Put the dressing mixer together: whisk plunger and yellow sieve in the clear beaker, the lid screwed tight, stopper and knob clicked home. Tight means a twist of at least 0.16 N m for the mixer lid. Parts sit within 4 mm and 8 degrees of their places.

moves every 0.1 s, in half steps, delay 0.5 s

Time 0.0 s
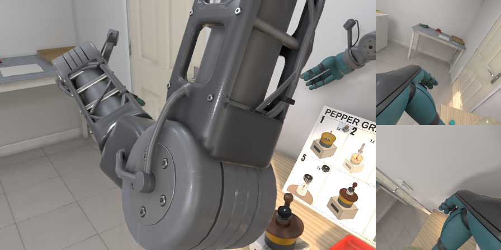C525 R592573500418554519542536583096t515488623i521606624m504606625r487607622e673533396 L463567429551561560582486445096t515512623i521394624m504394625r487393622e504541308

hold
R497500495
R491500487500498500500
R481500469500494500500
R471500454500492500500
R462500436500490500500
R453500423500486500500
R449500416500484500500e497488461
R448502414500484500500e497488461
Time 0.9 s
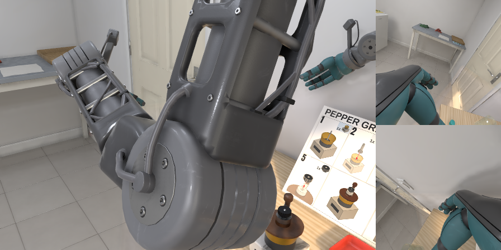C525 R590573498418554518542536583096t515488623i521606624m504606625r487607622e673533395 L463567429551561560582486445096t515512623i521394624m504394625r487393622e504541308

R447500413500486500500e493488461
R447500413500486500500e490490460
R451500420498486501500e499488476
R457500432498486501500e509490491
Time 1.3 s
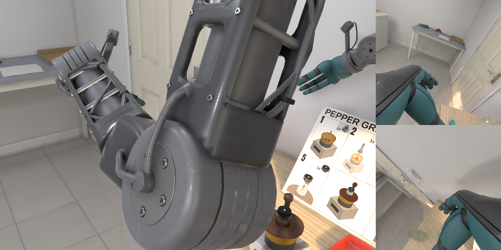C525 R582573484417554511535536587096t515488623i521606624m504606625r487607622e672532388 L463567429551561560582486445096t515512623i521394624m504394625r487393622e504541308

R468500449500490500500e507492496
R478500467500494500500e502496495
R488500481501496502500e500498496
R496500493
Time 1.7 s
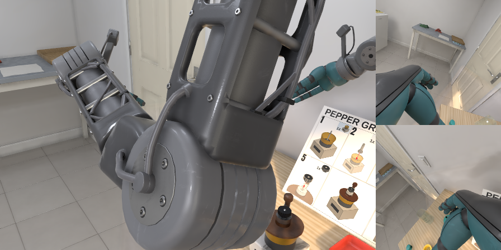C525 R572573468416554504527536589096t515488623i521606624m504606625r487607622e670529379 L463567429551561560582486445096t515512623i521394624m504394625r487393622e504541308

hold
hold
hold
B504500496
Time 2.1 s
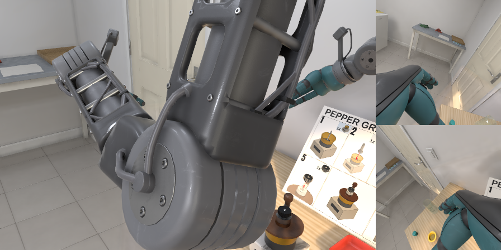C525 R565573456416554498521536591096t515488623i521606624m504606625r487607622e671528377 L463567429551561560582486445096t515512623i521394624m504394625r487393622e504541308

B514500486
B527500472
B541501459
B552503448
B560505440
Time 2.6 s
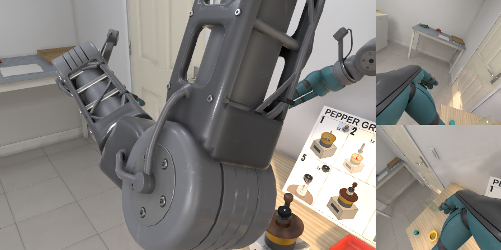C525 R565573455416554497519536591096t515488623i521606624m504606625r487607622e671528376 L463567429551561560582486445096t515512623i521394624m504394625r487393622e504541308

B564507435
B565510434
B561513436
B555515442
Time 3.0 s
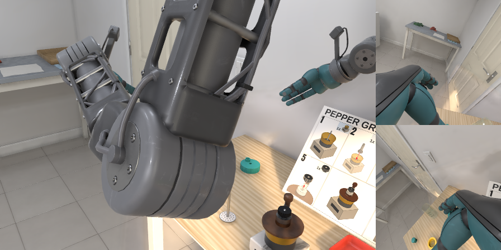C525 R566573462416554501524536590096t515488623i521606624m504606625r487607622e666528378 L463567441554561558579486440096t515512623i521394624m504394625r487393622e495541321

B545514452
B534512463
B520508477
B508504490
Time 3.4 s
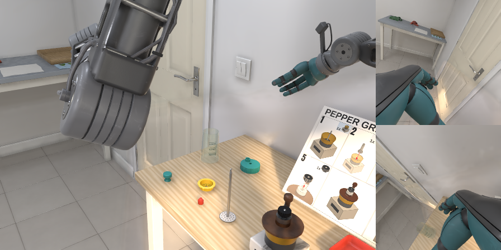C525 R567573485417553518541536584096t515488623i521606624m504606625r487607622e650528383 L462567486564561546566486426096t515512623i521394624m504394625r487393622e471541358

hold
hold
hold
hold
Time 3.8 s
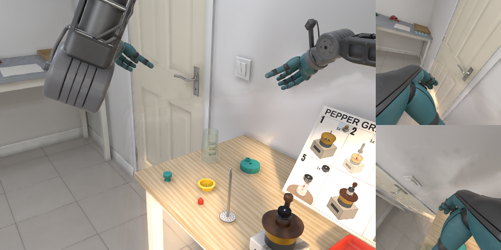C525 R568572500421553530553536577096t515488623i521606624m504606625r487607622e635528387 L464567516570561536554486417096t515512623i521394624m504394625r487393622e455541388

hold
R500504500 L500504500
R500514500e500514500 L500514500e500514500
R500528500e500530500 L500528500e500530500
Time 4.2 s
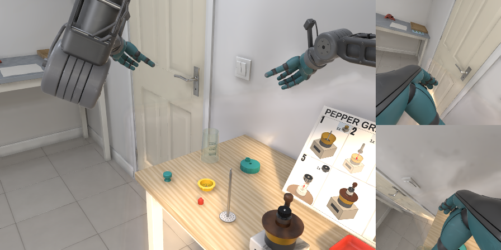C525 R568573501421554531554536576096t515488623i521606624m504606625r487607622e633528387 L464567518571561535553486416096t515512623i521394624m504394625r487393622e453541391

R500542500e500542500 L500542500e500542500
R500552500e498544501 L500552500e500544500
R500552500e498544501 L500552500e500544500
R500546500e500544500 L500546500e500544500
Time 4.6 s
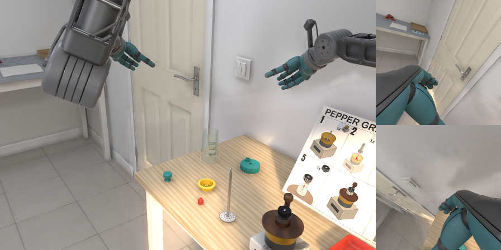C525 R568573501421554531554536576096t515488623i521606624m504606625r487607622e633528387 L464568519571561535553486416096t515512623i521394624m504394625r487393622e453541391

R500544500e500544500 L500544500e500544500
R500544500e500544500 L500544500e500544500
R500544500e500544500 L500544500e500544500
R500544500e500544500 L500544500e500544500
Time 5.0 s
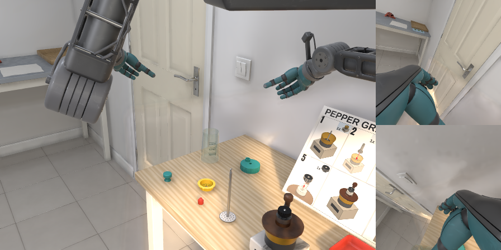C525 R568581501421554531555536576096t515488623i521606624m504606625r487607622e633535387 L464576519571561535553486416096t515512623i521394624m504394625r487393622e453548391

R500544500e500544500 L500544500e500544500
R500542500e500544500 L500542500e500544500
R500542500e500544500 L500542500e500544500
R500540500e500544500 L500540500e500544500
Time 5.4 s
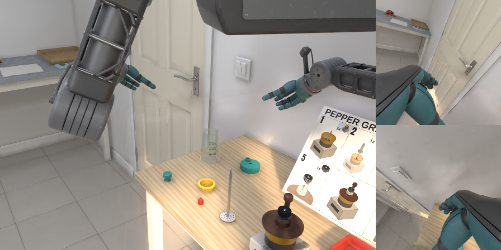C525 R568592501421554531554536576096t515488623i521606624m504606625r487607622e633544387 L464586519571561535553486416096t515512623i521394624m504394625r487393622e453557391

R500530500e502542499 L500530500e498544501
R500516500e502526499 L500516500e498526501
hold
R500500500
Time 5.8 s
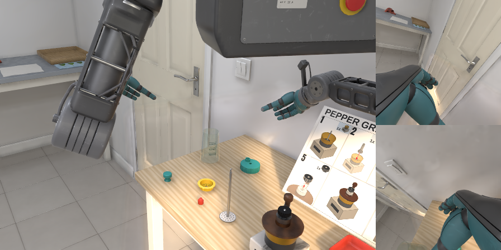C525 R568601501421553531555536576096t515488623i521606624m504606625r487607622e633553387 L464596519571561535553486416096t515512623i521394624m504394625r487393622e453566391

L500502500
hold
hold
hold
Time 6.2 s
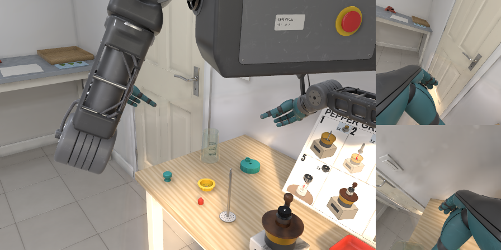C525 R568606501421553531555536576096t515488623i521606624m504606625r487607622e633562387 L464601519571561535553486416096t515512623i521394624m504394625r487393622e453575391

Li501500500r500513502
Li502500500m501500500r501546492
Li502500500m502500500r502561468
Lr502548450
Lr502521458
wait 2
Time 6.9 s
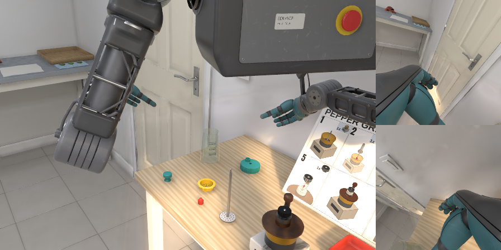C525 R568606501421554531554536576096t515488623i521606624m504606625r487607622e633561387 L464601519571561535553486416096t515512623i521394624m504394625r487396622e453574391

Lr500499495
R497502499
R488508499502496504500
R473516501506492506500e492508506
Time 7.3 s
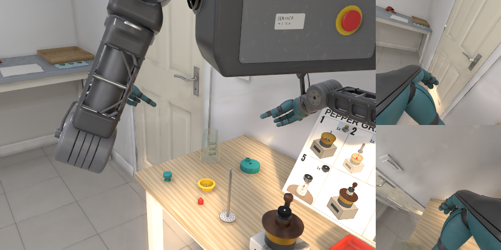C525 R568606501421554531554536576096t515488623i521606624m504606625r487607622e633561387 L464601519571561535553486416096t515512623i523394624m506394625r490460576e453574391

R458524502510486511500e481514508
R442530501513484516500e476520510
R436536502517484518500e475522518
R432538504521488518500e470524520
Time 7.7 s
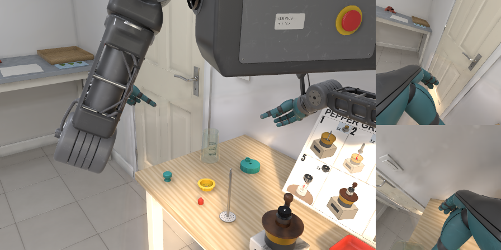C525 R568606501421554531555536576096t515488623i521606624m504606625r487607622e633561387 L464601519571561535553486416096t515512623i523394624m506394625r490460567e453574391

R433540506525492518500e467526522
R437540509527498517500e464528526
R447540510528508515500
R458544511528514510500e461524530
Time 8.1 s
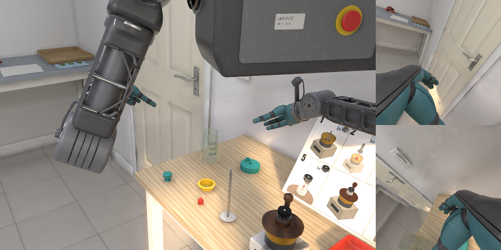C525 R559610501415546527545535582096t515488623i521606624m504606625r487607622e630564389 L464601519571561535553486416096t515512623i523394624m506394625r490460566e453574391

R469548510524520503500e464522530
R483548511520524499500e466520529
R492548506514526493500e466516525
R497546504511524490500e468514521
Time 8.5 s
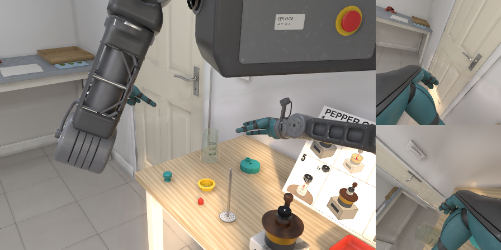C525 R545618503409529528536525590096t515488623i521606624m504606625r487607622e624569394 L464601519571561535553486416096t515512623i523394624m506394625r490460566e453574391

R501542502507522487500e474510518
R503532501505518488500e479508516
R504522498503512492500e487504509
R504512498501506497500e493502504
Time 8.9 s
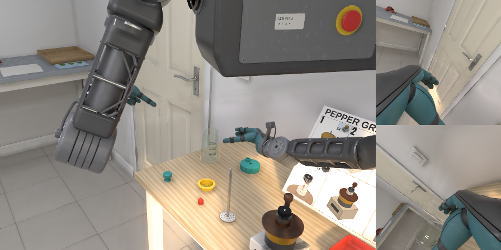C525 R539627506413520545547511588096t515488623i521606624m504606625r487607622e616574400 L464601519571561535553486416096t515512623i523394624m506394625r490460566e453574391

R502504499e498500501
hold
hold
L505502493500506500500t500490501i500514501m500511500
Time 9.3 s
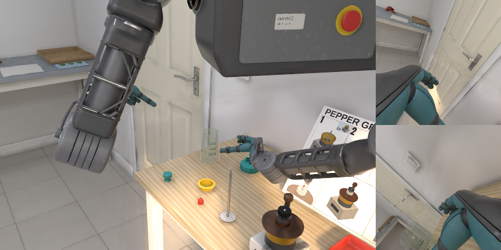C525 R539636507423523559561501579096t515488623i521606624m504606625r487607622e611577404 L464601519571561535553486416096t515512623i523394624m506394625r490460566e453574391

L513502486501512502500t500488501i500515501m500512500
L524504474504520503500t500486501i501513500m500512500
L537504462505530504500t500488500i501511500m500512500
L549508447506542506500t500488500i500512500m500512500
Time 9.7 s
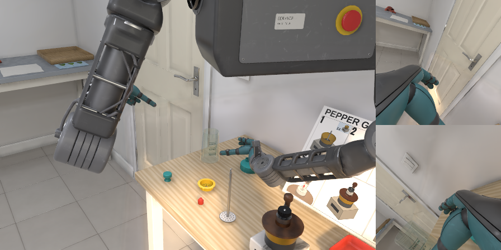C525 R540637507424524561563500578096t515488623i521606624m504606625r487607622e610577405 L464601519571561535553486416096t515512623i523394624m506394625r490460566e453574391

L559508437506552506500t500488500i500512500m500512500
L566508431507556505500t500489500i500512500m500512500
L570508431507558505500t500490500i500511500m500512500e477484492
L571510429507558505500t500491500i500505500m500511500
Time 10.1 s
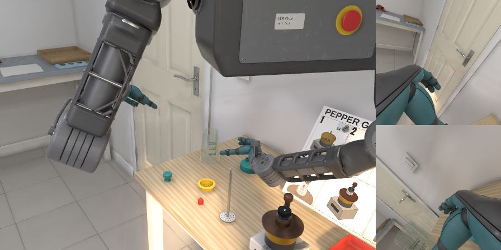C525 R540637507424524561563500578096t515488623i521606624m504606625r487607622e610577405 L468601515573562528544488411074t515498624i524411625m506407625r490460566e451573389

L571510429508558507500t500492500i500503500m500505500
L571510429508558507500t500497500m500503500
L572508430506558508500t500500499i500502500
L574510429506558506500t500496499i499504499m500504499r500500499
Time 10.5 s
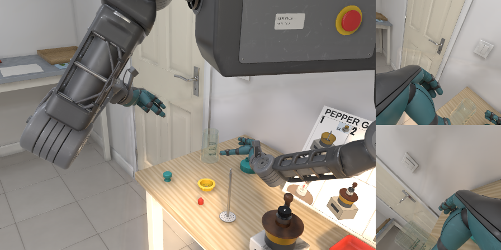C525 R540637507424524561563500578096t515488623i521606624m504606625r487607622e610577405 L480603501576565504510494401044t515484624i524426626m506423625r490460566e443567385

L573508428507560505500t500501500i500501500m501500500r501500500
L573508428508558507500t500494499i500502499m500502499r500500499
L574508429506558508500t500500501i500498500m500499500r500500501
L574510429506556508500
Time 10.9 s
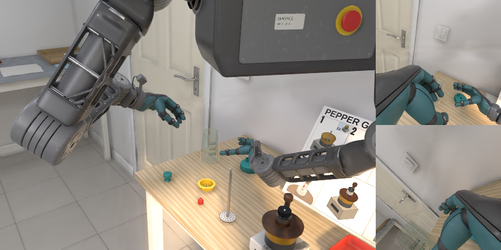C525 R540637506424524561563500578096t515488623i521606624m504606625r487607622e610577405 L495605485569569477469499405030t515476624i524431626m506431625r490460566e440565385

L570508431507554505500
L560506439505548504500
L549506451505538504500r500500499
L535504468504526503500
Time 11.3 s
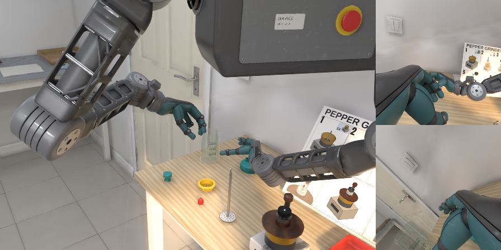C525 R540637507424524561563500578096t515488623i521606624m504606625r487607622e610577405 L509607469551574456433501426025t515473624i524434625m506433625r490460566e438565389

L522502477503516501500
L510500488501508502500e511506503
hold
L501500502
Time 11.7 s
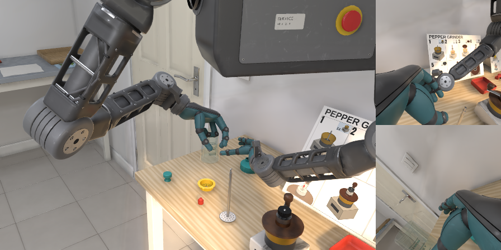C525 R540637506424524561563500578096t515488623i521606624m504606625r487607622e610577405 L522609455529578444411500455027t515475625i523432625m506432625r490460567e440568396

hold
L500502500
L503506496
L504512491
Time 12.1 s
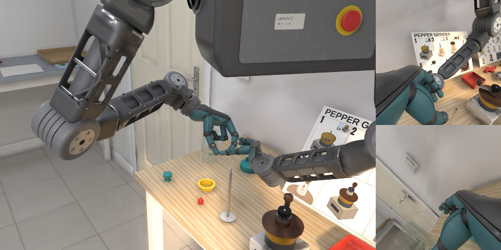C525 R540637506424524561563500578096t515488623i521606624m504606625r487607622e610577405 L526609451522579443407500465028t515475625i523432625m506432625r490460566e442570398

L509520482
L512528476
L511532474
L511532474
L509532475
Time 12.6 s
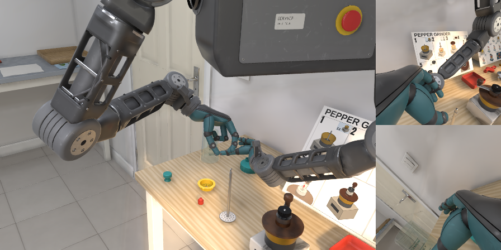C525 R540637507424524561563500578096t515488623i521606624m504606625r487607622e610577405 L526610451522579443407500464028t515475625i523432625m506432625r490460566e442570398

L509530479
L508522485
L505516488
L502512490
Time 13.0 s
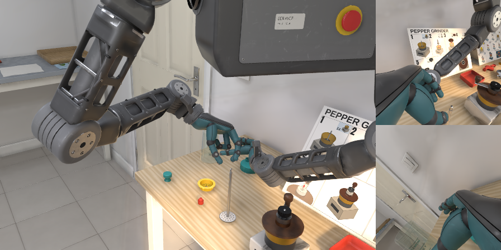C525 R540637506424524561563500578096t515488623i521606624m504606625r487607622e610577405 L528615446522579443407500464028t515475625i523432625m506432625r490460566e443570395

L502508495
L501504497
hold
hold
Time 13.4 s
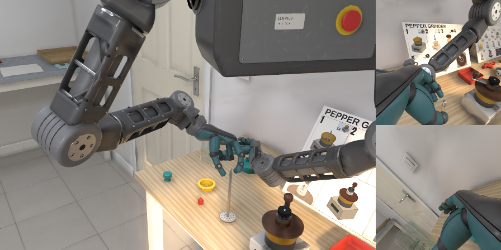C525 R540637507424524561563500578096t515488623i521606624m504606625r487607622e610577405 L530621442522579442407500464028t515475625i523432625m506432625r490460566e444570392

hold
Lt500493499i500504500m500504500
hold
Lm500504500
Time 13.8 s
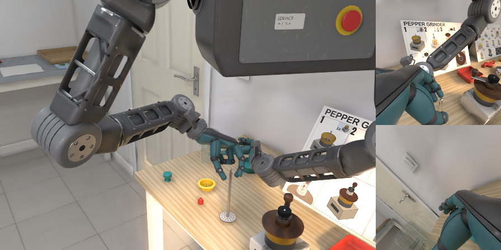C525 R540637507424524561563500578096t515488623i521606624m504606625r487607622e610577405 L530623440522579443407500464028t515475625i523432625m506432625r490460566e445570391

Lt500497500i500504500m500504500
Lt500498500m500504500
Lt500497500i500504500m500504500
Lt500497500i500504500m500504500
Lt500497500i500504500m500504500
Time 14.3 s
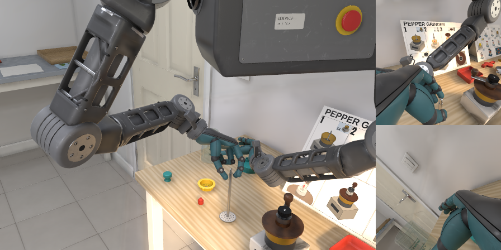C525 R540637507424524561563500578096t515488623i521606624m504606625r487607622e610577405 L530623440522579443407500464018t515469624i523435625m506436625r490460566e444570391

Lt500497500i500504500m500504500
Lt500496500i500504500m500504500
Li500504500m500505500
Lt500501500i500504500m501500500
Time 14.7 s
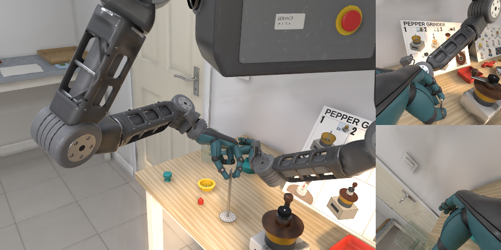C525 R540637507424524561563500578096t515488623i521606624m504606625r487607622e610577405 L530623440522579443407500464011t515466624i523439625m506440625r490460566e444570391

Li500505500m500499500
Lt500495499i500501500m500502499
Lt500489497i499501499m499505498r500500498
Lt500493498i500499499m500503499r500500497
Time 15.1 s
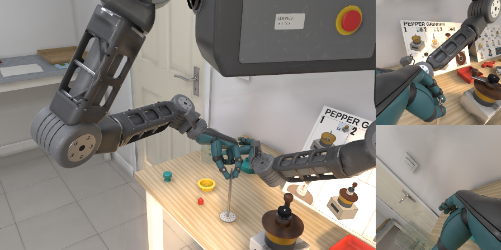C525 R540637507424524561563500578096t515488623i521606624m504606625r487607622e610577405 L530623440522579443407500464003t515463624i523444625m506445625r490460566e444570391

Li500501499m500503499r500500497
Lt501495499i500502499m500504499r500500497
Lt501494498m500504498r500500497
Li499502499
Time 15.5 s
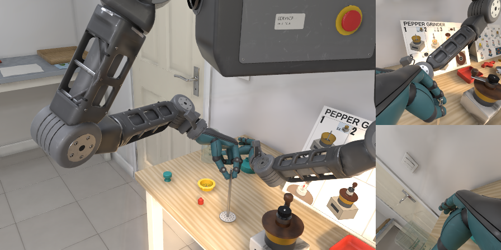C525 R540637507424524561563500578096t515488623i521606624m504606625r487607622e610577405 L530623440522579443407500464002t515464624i524447626m506445625r490460566e444570391

Lr500499498
Lt500493498r500499498
L500496500
L500492500r500499498
L497482504500498500500
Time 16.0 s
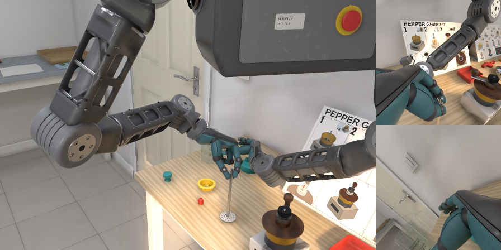C525 R540637507424524561563500578096t515488623i521606624m504606625r487607622e610577405 L530623440522579443407500464001t516462624i524446625m506446626r490460561e444570391

L497470508500496500500i499503499m499504498
L495456521500490500500
L494446535500484500500t500493498
L489442551499478498500t500492498m500505498r500499499
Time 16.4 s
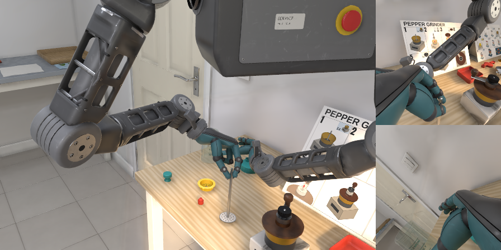C525 R540637507424524561563500578096t515488623i521606624m504606625r487607622e610577405 L530622440522579443407500464001t516462624i523446625m507446625r490459558e444570391

L484440565499472498500e499502507
L482444577500468500500
L482448586500466500500
L482452593500466500500
